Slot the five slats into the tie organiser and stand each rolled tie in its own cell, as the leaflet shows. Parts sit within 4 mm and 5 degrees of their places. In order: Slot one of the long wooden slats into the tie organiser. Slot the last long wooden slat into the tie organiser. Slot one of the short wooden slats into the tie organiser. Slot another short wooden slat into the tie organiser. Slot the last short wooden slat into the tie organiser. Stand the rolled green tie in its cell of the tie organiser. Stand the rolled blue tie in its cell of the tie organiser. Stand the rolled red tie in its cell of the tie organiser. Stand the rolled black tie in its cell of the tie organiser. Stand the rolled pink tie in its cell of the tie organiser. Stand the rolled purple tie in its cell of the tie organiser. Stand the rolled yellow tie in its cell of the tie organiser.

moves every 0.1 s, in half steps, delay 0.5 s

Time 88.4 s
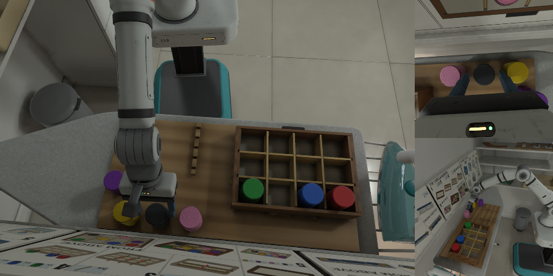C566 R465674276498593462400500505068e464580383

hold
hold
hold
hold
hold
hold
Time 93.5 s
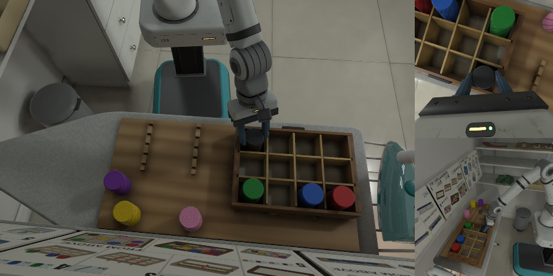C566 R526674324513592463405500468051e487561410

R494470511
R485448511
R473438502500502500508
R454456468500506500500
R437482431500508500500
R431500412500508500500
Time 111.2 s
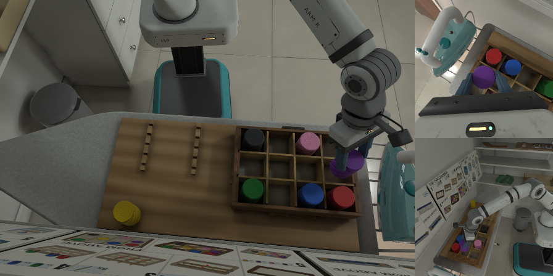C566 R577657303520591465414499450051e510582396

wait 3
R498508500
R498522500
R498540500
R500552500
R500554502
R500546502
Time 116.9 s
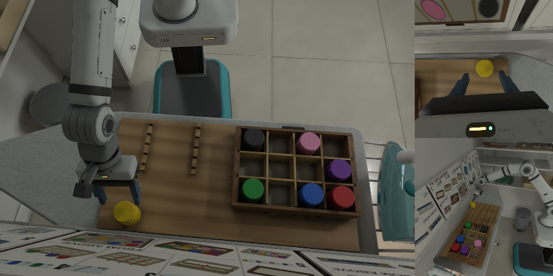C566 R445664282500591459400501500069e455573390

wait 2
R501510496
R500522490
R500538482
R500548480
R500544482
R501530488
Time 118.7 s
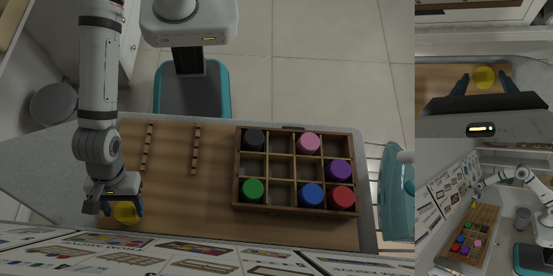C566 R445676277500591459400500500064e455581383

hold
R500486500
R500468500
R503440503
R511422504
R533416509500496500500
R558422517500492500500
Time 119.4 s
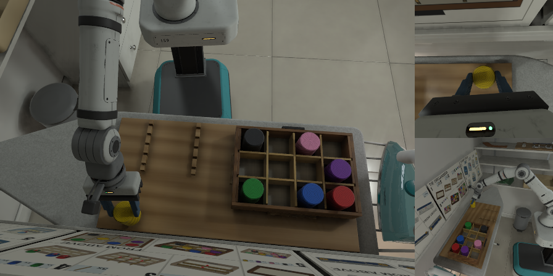C566 R445676276500591459400500500050e455581383

R581444524500490500500
R598470529500490500500
R606490531500490500500
R608498531500488500500
R605498533500488500500
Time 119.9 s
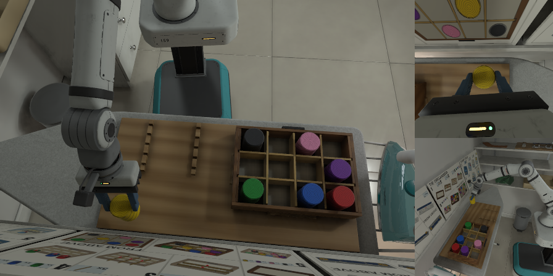C566 R452656278501591459400500498050e458573390

R605500533500488500500
R608500531500488500500
R608500531500488498500
R608498531500488498500
R606498531500488500500
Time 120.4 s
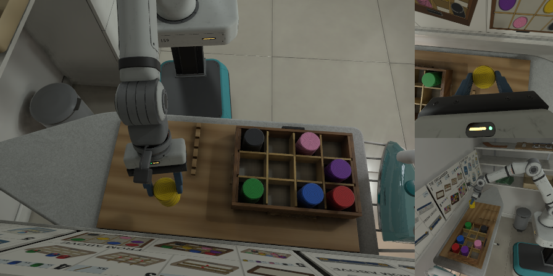C566 R476653286505591459401500489050e467568396

R606500531500488500500
R608500531500488500500
R607498533500488500500
R605500533500488498500
R594508528500488498500
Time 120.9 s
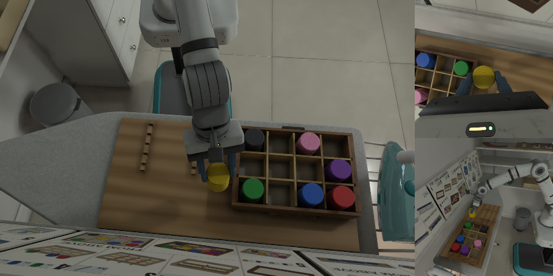C566 R505652294509591459402500478050e477565401

R579516523500490500500
R552522515
R525526507
R506518501500498498500
R500506500
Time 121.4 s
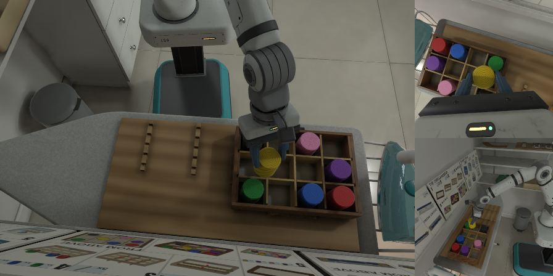C566 R533653303513591461405500468050e488565404

hold
hold
hold
hold
hold
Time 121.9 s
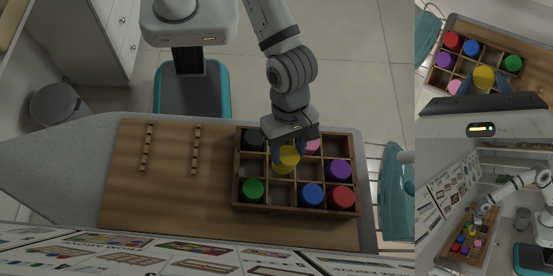C566 R542658306515591461407500464050e493567403

R500510500
R500522500
R500540500
R500552502
R500556502
R500548500
R500536500
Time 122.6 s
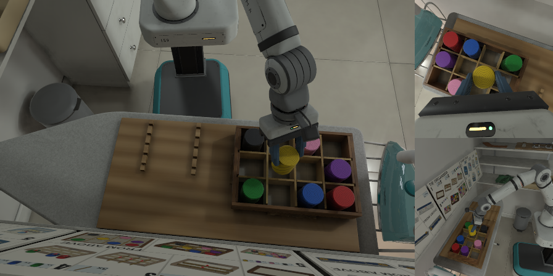C566 R542659306515591461407500464050e493567403

R500524502
R500510502
hold
hold
R500502500500500500514
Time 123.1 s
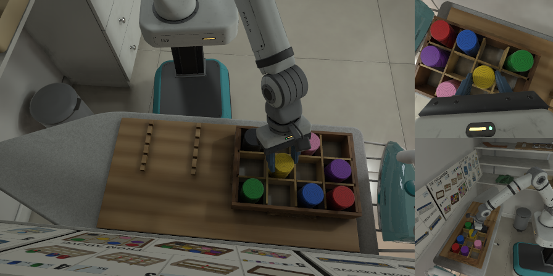C566 R542672306515591461407500464050e495571399

R500502500500500500510
hold
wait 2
R500498500
hold
hold
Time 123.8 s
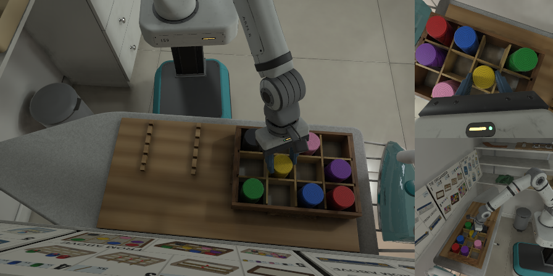C566 R542674306515591461407500464055e496572398

R499486506
R496472511
R493452521
R494436529
R503420542
R514414548
R521422547
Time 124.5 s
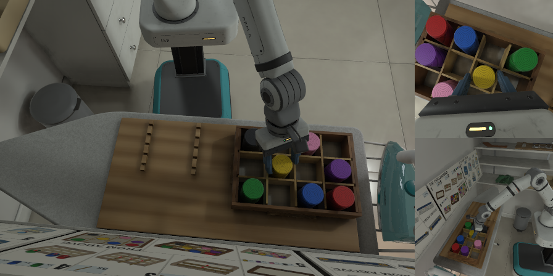C566 R542674306515591461407500464060e495572399

R524434542
R520452531
R514468521
R506486510
hold
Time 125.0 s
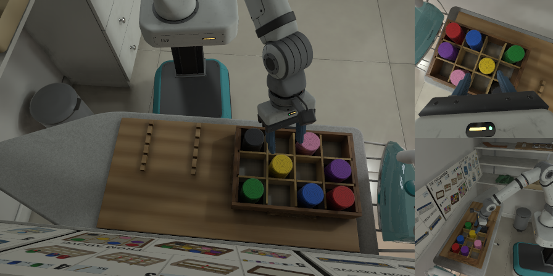C566 R542656315515591461407500464060e491563410

R500500500
hold
hold
hold
hold
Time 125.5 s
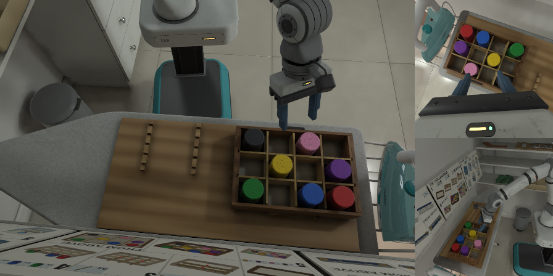C566 R546645322515591461407500464060e490558418

hold
hold
hold
hold
hold
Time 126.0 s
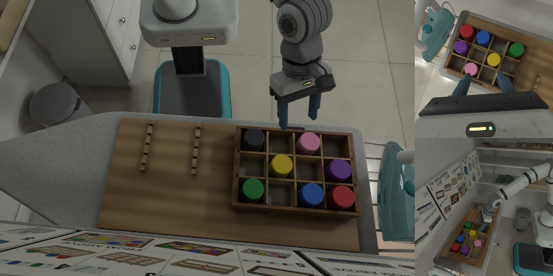C566 R546645322515591461407500464060e490558418

hold
hold
hold
hold
hold
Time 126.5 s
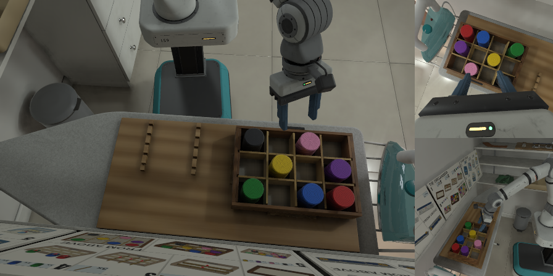C566 R546645322515591461407500464060e490558418

done
